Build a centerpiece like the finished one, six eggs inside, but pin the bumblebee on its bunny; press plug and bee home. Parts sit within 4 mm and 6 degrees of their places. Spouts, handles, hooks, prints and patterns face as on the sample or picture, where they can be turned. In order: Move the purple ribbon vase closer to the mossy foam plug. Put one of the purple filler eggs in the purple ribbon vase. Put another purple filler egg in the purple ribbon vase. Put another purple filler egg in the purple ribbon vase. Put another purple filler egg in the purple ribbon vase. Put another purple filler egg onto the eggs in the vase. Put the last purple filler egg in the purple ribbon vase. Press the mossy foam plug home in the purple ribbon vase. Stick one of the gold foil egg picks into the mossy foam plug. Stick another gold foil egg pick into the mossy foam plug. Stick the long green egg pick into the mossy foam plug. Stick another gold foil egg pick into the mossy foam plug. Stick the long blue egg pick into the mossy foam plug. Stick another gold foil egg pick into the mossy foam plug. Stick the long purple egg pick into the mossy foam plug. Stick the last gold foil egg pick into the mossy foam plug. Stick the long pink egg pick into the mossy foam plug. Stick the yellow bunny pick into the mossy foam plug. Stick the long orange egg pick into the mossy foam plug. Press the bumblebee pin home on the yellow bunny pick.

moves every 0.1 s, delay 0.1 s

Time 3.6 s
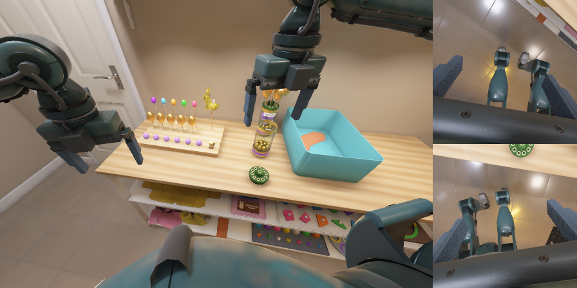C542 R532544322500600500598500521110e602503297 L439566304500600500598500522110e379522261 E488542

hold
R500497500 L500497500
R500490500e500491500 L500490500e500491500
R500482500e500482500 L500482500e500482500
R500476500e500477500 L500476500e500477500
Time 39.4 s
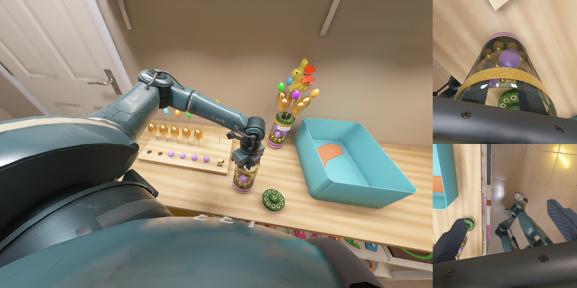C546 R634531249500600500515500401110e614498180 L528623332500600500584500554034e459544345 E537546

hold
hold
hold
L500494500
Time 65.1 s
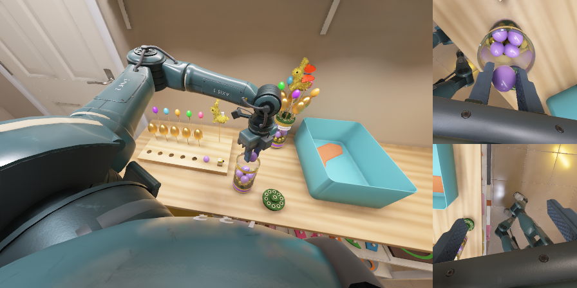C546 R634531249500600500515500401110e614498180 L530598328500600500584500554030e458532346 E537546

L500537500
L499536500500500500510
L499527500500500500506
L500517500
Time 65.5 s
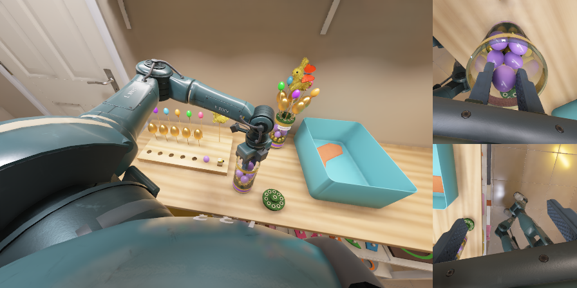C546 R634531249500600500515500401110e614498180 L530613328500600500584501554030e460539346 E537546

L500508500
hold
hold
hold
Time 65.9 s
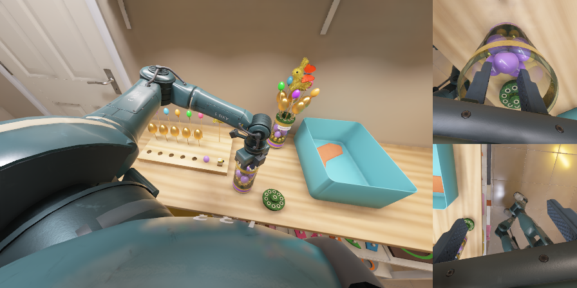C546 R634531249500600500515500401110e614498180 L530618328500600500584500554036e461541346 E537546

hold
L500493500e501494500
L501485500e498489501
L501474500e497485501
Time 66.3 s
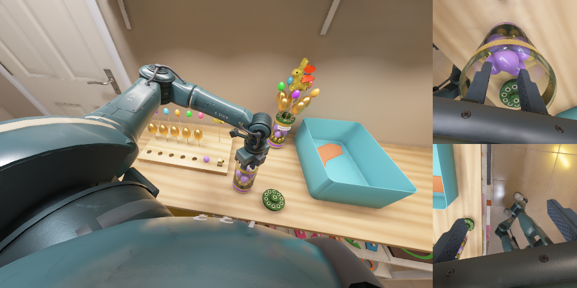C546 R634531249500600500515500401110e614498180 L530616328500600500584500554036e461541346 E537546

L500466500500501500507
L499464501
L496471503500501500500
L490477509500504500500
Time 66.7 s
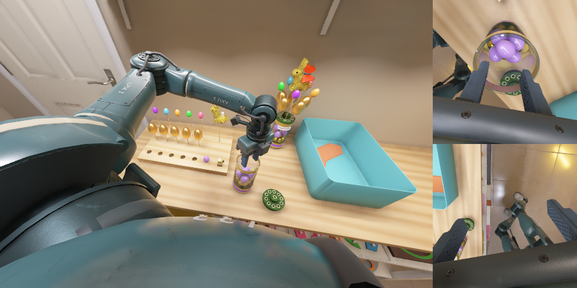C546 R634531249500600500515500401110e614498180 L530602329500600500584500554043e459534346 E537546

L482484517500506500500
L473494524500508500500
L468503529500511501500
L466515527500514501500
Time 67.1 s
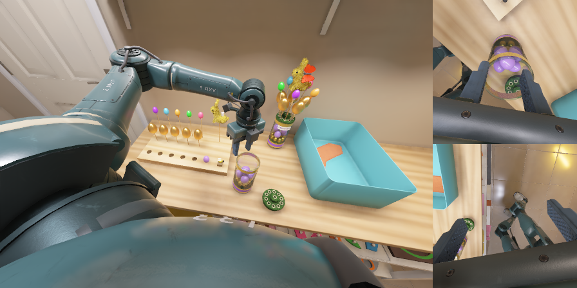C546 R634531249500600500515500401110e614498180 L521597337500600500589499545043e449531345 E537546

L466526524500515500500
L467535520500515500500
L468540518500515500500e476511493
L467541519500514501500
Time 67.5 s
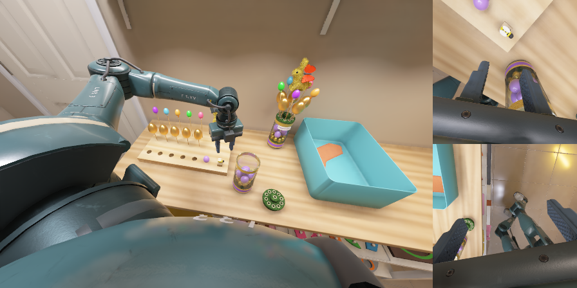C546 R634531249500600500515500401110e614498180 L507609346500600500597500524043e435536342 E537546

L466538520500511501500
L467535520500509500500
L472530518500507500500
L481521513500504500500
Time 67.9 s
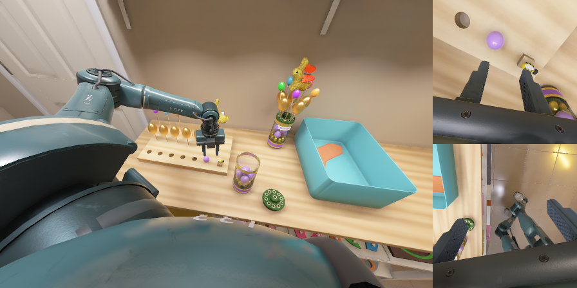C546 R634531249500600500515500401110e614498180 L493625355500600500600500508043e426541339 E537546

L489513508501502500500
L495506504501501500500
hold
hold
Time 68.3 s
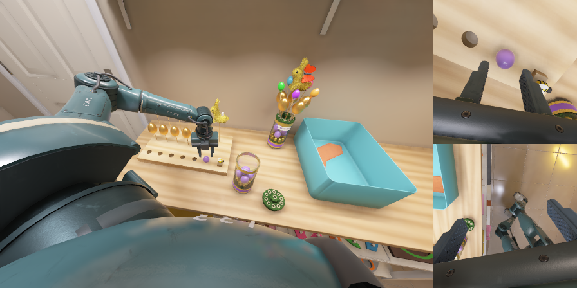C546 R634531249500600500515500401110e614498180 L488630358500600500600500505043e424543338 E537546

hold
L500505500
L500511500
L499519500
L500523500
L500521499
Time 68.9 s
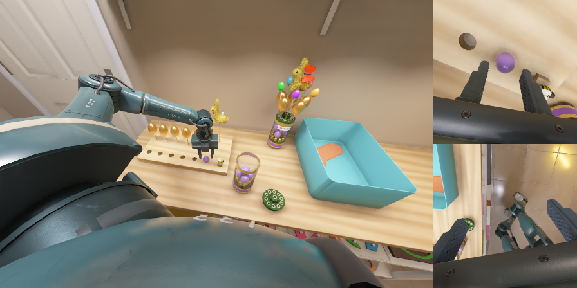C546 R634531249500600500515500401110e614498180 L488635358500600500600500505043e425544338 E537546

L500515500
L500508500
hold
hold
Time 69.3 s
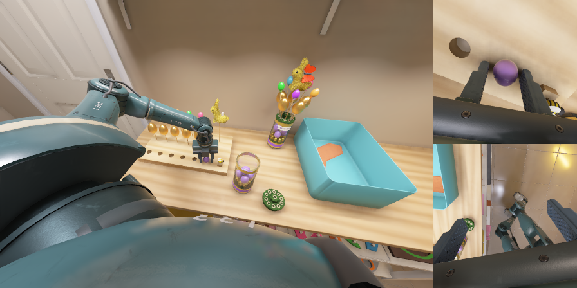C546 R634531249500600500515500401110e614498180 L488641358500600500600500505043e428547339 E537546

L500500500500500500485
hold
hold
hold
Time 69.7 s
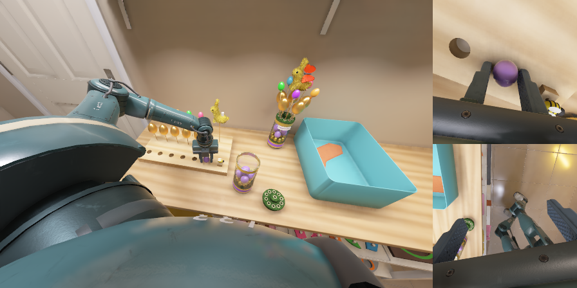C546 R634531249500600500515500401110e614498180 L488641358500600500600500505033e428547339 E537546

L500500500500500500496
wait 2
L500495500
L500488500
L502479499500501500500e497489500
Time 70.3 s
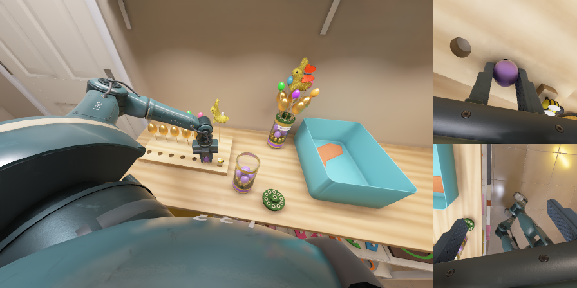C546 R634531249500600500515500401110e614498180 L488640358500600500600500505030e427547339 E537546

L506472497500503500500
L513465493500505500500
L519460488499506500500
L524459486499508500500
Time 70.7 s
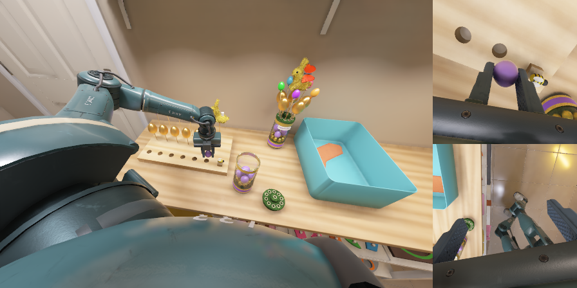C546 R634531249500600500515500401110e614498180 L492627356500600500600500500030e426542338 E537546

L527460485500509500500
L528461484500509500500
L530461482500510500500
L531464481500512500500
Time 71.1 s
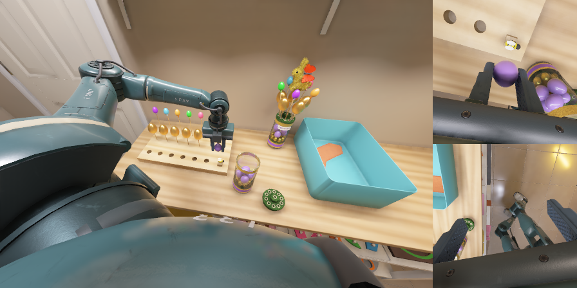C546 R634531249500600500515500401110e614498180 L503609349500600500599500486030e430537341 E537546

L532467480500514500500e527484507
L535474478499515501500
L537480476499514501500
L535489477500512500500
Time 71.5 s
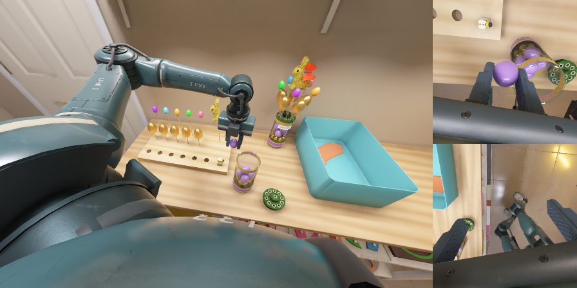C546 R634529249500600500515500401110e614497181 L518595340499600500594501466030e442530344 E537546

L530498480500509499500
L521503485500506499500
L513504492500503500500
L506503497
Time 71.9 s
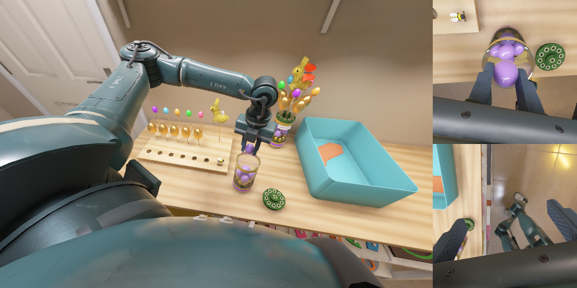C546 R634530249500600500515500401110e614497180 L529594332500600500589500455030e456529345 E537546

hold
hold
hold
L500505500
L500512500
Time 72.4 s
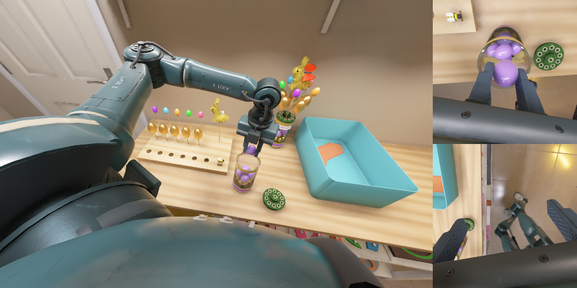C546 R634530249500600500515500401110e614497180 L530595332500600500589500454030e457529345 E537546

L501523501
L500531501
L500535500
L500534500500500499510
